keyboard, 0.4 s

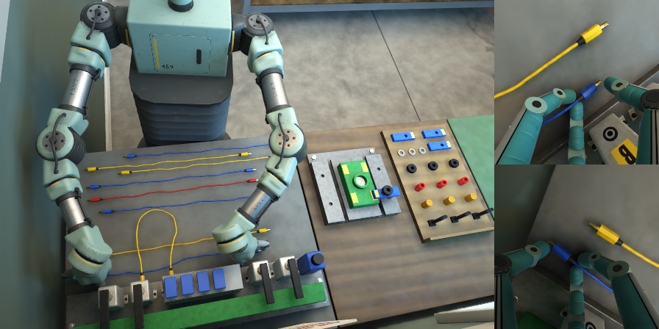R -296 1117 151, -20 98 -6, 96 21 18, 29, tips 0 -47 146, 10 5 147, -9 5 147. L 152 1115 233, 32 95 5, 93 -32 16, 29, tips 0 47 147, 9 -5 147, -9 -5 147. Base. Camera 1134, 12 90 43, 99 -13 0

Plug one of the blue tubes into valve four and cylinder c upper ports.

R> d1 r1 j3 x1 thumb 0 0 1 L> x1
